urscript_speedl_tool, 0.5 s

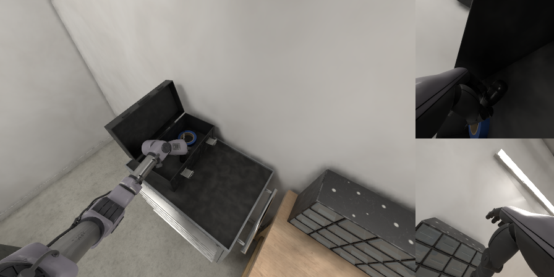R 407 538 -65, 51 64 57, 47 -77 43, 96, tips 15 -25 117, 27 118 117, 5 119 118, -17 118 114, -42 114 95. L -139 805 547, 1 86 52, -100 6 -7, 19, tips 16 -30 124, 22 -66 125, 5 -64 125, -12 -43 56, -28 -40 51. Base. Head 35 51. Camera 1808, 0 78 62, 100 0 0

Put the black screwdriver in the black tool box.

speedl(in_tool([0.000, 0.000, 0.000, 0.00, 0.00, 0.00]), a=5) # right
rq_move(0) # right
set_thumb([0.000, 0.000, 0.000]) # right
set_index([0.000, 0.000, 0.000]) # right
set_middle([0.000, 0.000, 0.000]) # right
set_ring([0.000, 0.000, 0.000]) # right
set_little([0.000, 0.000, 0.000]) # right
speedl(in_tool([0.006, 0.000, 0.011, 0.00, 0.00, 0.00]), a=5) # left
rq_move(242) # left
set_thumb([0.000, 0.000, 0.000]) # left
set_index([0.000, 0.000, 0.000]) # left
set_middle([0.000, 0.000, 0.000]) # left
set_ring([0.000, 0.000, 0.000]) # left
set_little([0.000, 0.000, 0.000]) # left
set_base([0.000, 0.000, 0.000])
set_head([0.00, 0.00])
